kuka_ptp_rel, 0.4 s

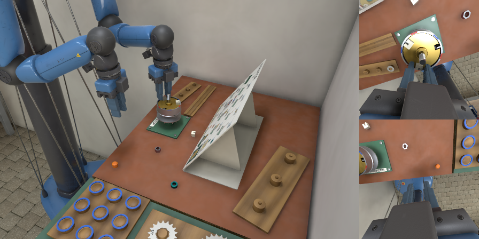R joints -7 -12 130 0 -113 11, 357 -179 175, 9 2 -100, -5 -100 -2, 24. L joints -28 7 100 0 -106 -10, 427 27 119, 0 0 -100, -62 -78 0, 24. Torso joints 840. Base. Camera 752 -804 704, -24 75 -62, 95 31 1

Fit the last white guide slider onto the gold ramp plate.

R: PTP_REL {A1 0.08, A2 0.15, A3 -0.19, A4 0.03, A5 -0.01, A6 -0.07}
L: PTP_REL {A1 5.28, A2 0.18, A3 4.39, A4 0.00, A5 -4.57, A6 4.13}
L: GRIP(30.9)
